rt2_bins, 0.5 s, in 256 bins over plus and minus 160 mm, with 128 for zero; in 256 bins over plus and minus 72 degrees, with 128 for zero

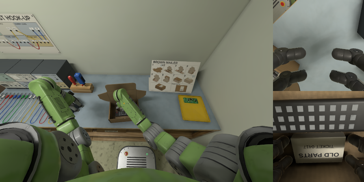R 466 114 23, 14 1 -99, -12 99 0, 89, tips 18 -52 147, 18 53 147, -18 52 147, -18 -53 147. L 400 417 180, 10 -13 -99, 62 78 -4, 34, tips 18 25 131, 18 -25 131, -18 -25 130, -18 25 130. Base. Camera 106 4 777, 58 1 -81, 2 -100 0

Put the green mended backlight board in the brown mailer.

0 126 126 195 128 128 128 75 128 128 128 128 128 128 128 128 128 128 128 128 128 128 128 128 128 128 185 128 128 128 128 128 128 128 128 128 128 128 128 128 128 128
